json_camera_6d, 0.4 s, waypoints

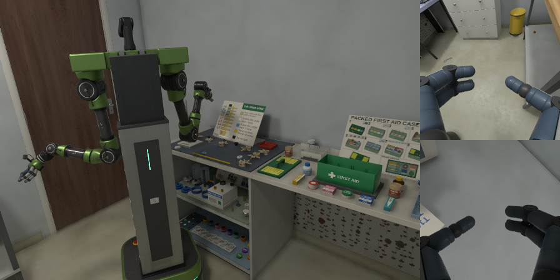R -42 -346 2150, -14 -13 98, -74 -64 -19, 42, tips 0 -30 129, 12 29 130, -12 29 130. L -1034 226 1542, -32 73 -60, -81 11 57, 42, tips 0 30 129, 12 -29 131, -12 -29 130. Base. Camera 1507, -6 -95 -32
{"right": {"position": [-0.042, -0.346, 2.150], "rotation": [-0.656, 0.755, 0.003, -0.741, -0.644, -0.191], "gripper": 0.042, "thumb": [0.000, -0.030, 0.129], "index": [0.012, 0.029, 0.130], "middle": [-0.012, 0.029, 0.130]}, "left": {"position": [-1.034, 0.226, 1.542], "rotation": [-0.489, -0.672, -0.557, -0.811, 0.113, 0.575], "gripper": 0.042, "thumb": [0.000, 0.030, 0.129], "index": [0.012, -0.029, 0.131], "middle": [-0.012, -0.029, 0.130]}, "base": [0.000, 0.000, 0.000]}

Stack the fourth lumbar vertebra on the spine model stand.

{"right": {"position": [-0.022, -0.325, 2.140], "rotation": [-0.653, 0.756, -0.055, -0.744, -0.653, -0.145], "gripper": 0.057, "thumb": [0.000, -0.038, 0.136], "index": [0.012, 0.037, 0.137], "middle": [-0.012, 0.037, 0.137]}, "left": {"position": [-1.034, 0.226, 1.542], "rotation": [-0.489, -0.672, -0.556, -0.810, 0.114, 0.575], "gripper": 0.042, "thumb": [0.000, 0.031, 0.129], "index": [0.012, -0.029, 0.131], "middle": [-0.012, -0.030, 0.130]}, "base": [0.000, 0.000, 0.000]}
